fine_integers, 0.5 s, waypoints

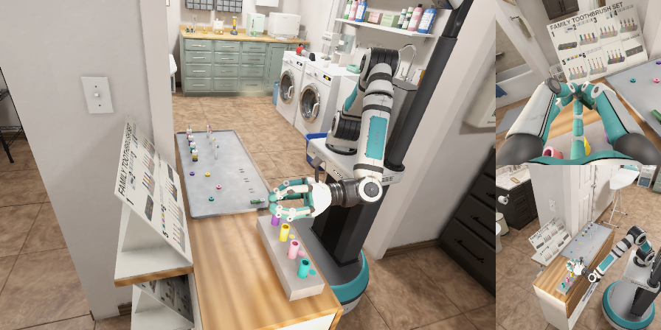R 585 352 163, 95 -28 -15, -24 -31 -92, 18, tips 0 -14 145, 9 -3 146, 10 11 145, -14 18 146, -17 -5 146. Base. Camera 902 851 632, -35 -77 -53, -93 37 9
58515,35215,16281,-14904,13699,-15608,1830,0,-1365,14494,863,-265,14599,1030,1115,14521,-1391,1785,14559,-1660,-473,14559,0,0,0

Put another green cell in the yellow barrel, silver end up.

54780,38371,15488,-14005,10904,-13589,358,50,-937,14275,10,-294,14152,230,1015,14321,-604,1654,14252,-660,-773,14159,-21,-18,-1
